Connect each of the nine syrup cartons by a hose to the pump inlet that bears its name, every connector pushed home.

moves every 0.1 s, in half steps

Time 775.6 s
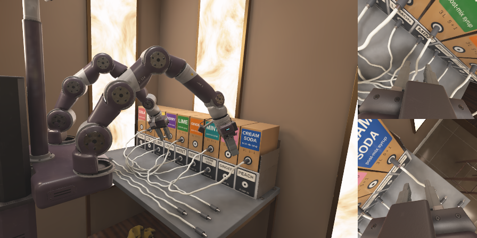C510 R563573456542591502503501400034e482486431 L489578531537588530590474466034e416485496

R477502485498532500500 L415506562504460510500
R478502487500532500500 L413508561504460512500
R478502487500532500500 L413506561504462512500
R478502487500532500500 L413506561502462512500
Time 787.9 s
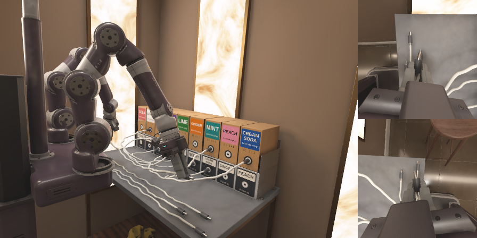C510 R512582416537591478448501415016e450474417 L402589549482591538586497550016e390480501

R481490483500498500500 L429452449500510500500
R483490484 L435456452500510500500
R488492488 L450466464
R493494493 L466478477498504502500
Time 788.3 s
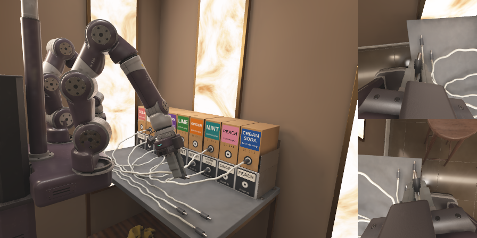C510 R509580413537591479448501414016e446473416 L390581540484591539589496545016e375474485

R498498498498500502500 L484490490
hold
L500500500
hold
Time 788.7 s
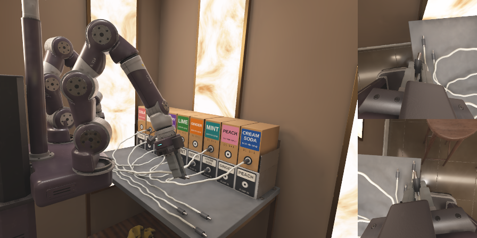C510 R509580413536591478448500414016e446473416 L389580539484591539589497545016e374473484

hold
hold
R500500500
hold
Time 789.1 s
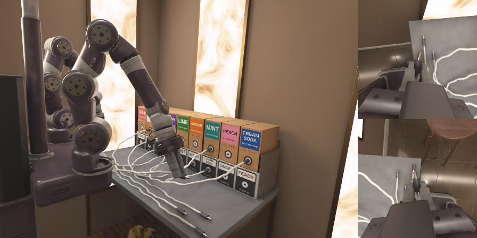C510 R509580413536591478448500414016e446473416 L389580539484591539589497545016e374473484

hold
L500500500
R500500500
hold
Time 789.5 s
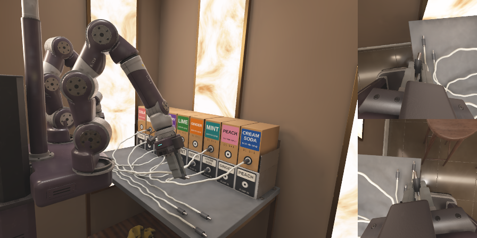C510 R509580413536591478448500414016e446473416 L389580539484591539589497545016e374473484

hold
R508494513500494500500 L513496508500504498500
R519488531500488500500 L531492519500510498500
R535480555500478500500 L558486533502520498500
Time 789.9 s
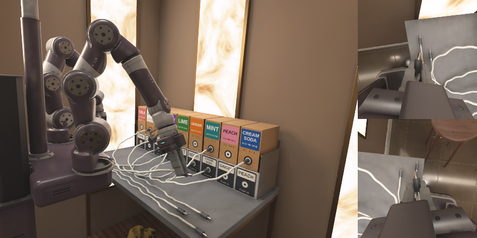C510 R512579417537591480453500412016e447473416 L393579542486591540591496540016e375473485

R549476575502470500500 L580482546502528498500
R557470590502466500500 L594478554501532496500
R560468596500464500500 L598476557501534494500
R560466598500464500500 L600476557501534494500
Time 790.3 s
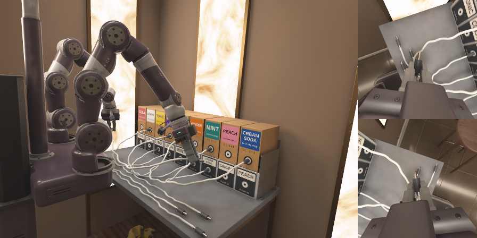C510 R524573435541591489476499403016e452472420 L413575553497591542598494519016e382472492

R560466596502462500500 L600476553501534494500
R555470590502462500500 L598478543501534494500
R550476581502464500500 L600480528501534494500
R540486562502466500500 L602484502501532496500
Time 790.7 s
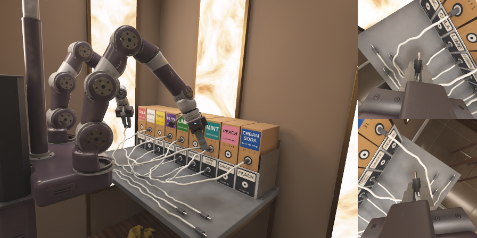C510 R535568453542591500501500400016e460473425 L433571560510591541600491496016e390473499

R532494547502468498500 L603488473501530496500
R524500535502470498500 L602490453501528494500
R519504529502472500500 L600492443499526494500
R519506527500472500500 L602494439497526496500
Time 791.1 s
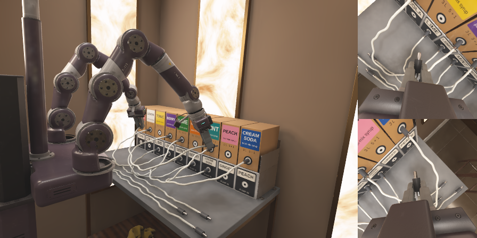C510 R540568461541591510522500403016e465475428 L455569551519590539597489477016e397475499

R519506527500472500500 L604496439497528496500
R517506528500470500500 L602496441497528496500
R517506528500470500500 L602496439499528494500
R517506528500472500500 L602496439499528494500
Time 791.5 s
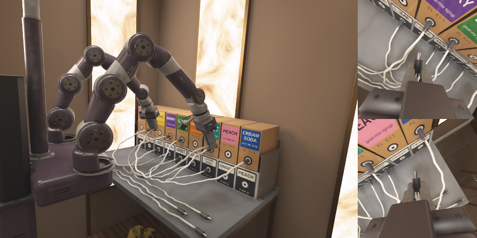C510 R544570467538591517542500409016e469477430 L476569539528590534590487458016e406478497

R517506528502472500500 L602494439497526494500
R517506528502472500500 L602494439497526496500
R515506528500472500500 L600496439497528496500
R515516528500474500500 L596498444497526496500
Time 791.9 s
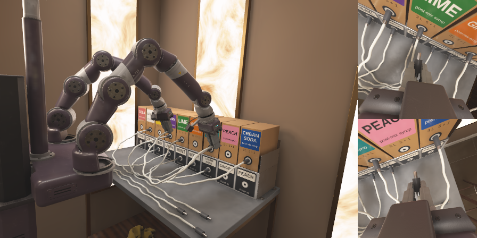C510 R548572473534591525559500419016e475480432 L497568526535590527581486443016e417483495

R514530526500476500500 L590502453497524494500
R514554526502484498500 L578514467497520496500
R514578524502490498500 L566524481497518496500
R512598522500494500500 L555532491497514496500
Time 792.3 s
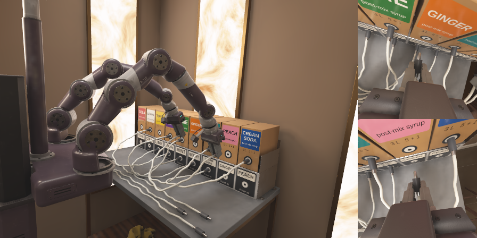C510 R552586478531590529568500426016e483487436 L513572520540590520572484432016e427491495

R512604522500496500500 L546534499499512496500
R512604522 L535536502500508498500
R512598522502498498500 L523534506500504498500
R514584522 L514532510
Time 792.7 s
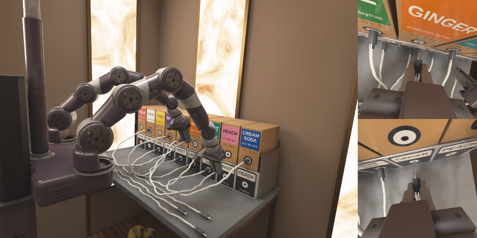C510 R555607482531591529569500428016e494501442 L521579521542589518568483429016e435499496

R513566520500498498500 L508530511
R510544515 L505522507
R506526509 L503514506
R501510504
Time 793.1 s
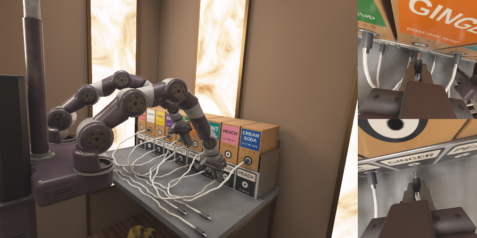C510 R557616485531591529570500428016e498510445 L522584523542589518568483429016e437503498

hold
hold
hold
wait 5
R500498500 L501500504
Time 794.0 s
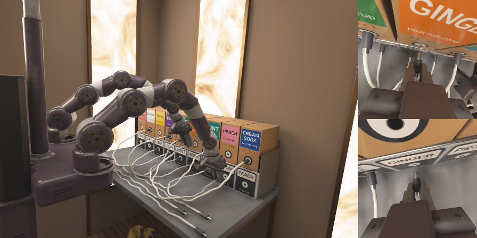C510 R557616485531590529570500428016e498511446 L522584523542589518568482429016e437503498

R505498503 L503502508498502500500
R507500507 L508500511
R510498511500500500500 L510500515500500500500
R510496513 L510498515
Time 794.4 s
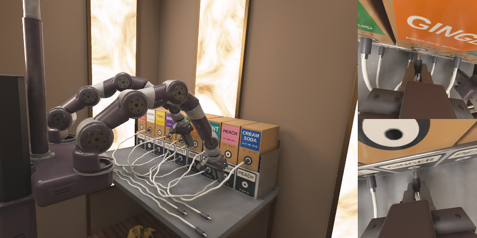C510 R559617486531591529570500428016e499512446 L524584524542589517568482429016e439506499

R512496514 L510498513
R512498514 L512496514
R515496516 L515498516
R519496519 L519496519
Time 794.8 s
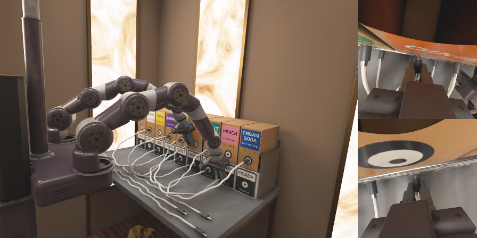C510 R561617489530591529570500428016e501515448 L527585527541590517568483429016e441510501

R524496524 L524496522
R524496522 L524496522
R527496526 L527496526
L524496522
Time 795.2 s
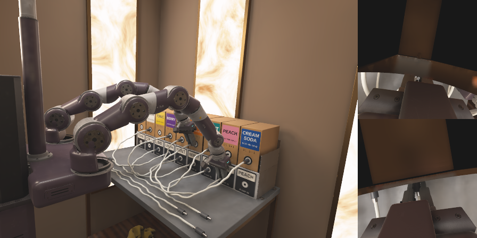C510 R563617491528592528570500428016e502518449 L528585529539590516568483429016e443514502

hold
hold
R514498514 L514496514
R509498509 L509496507
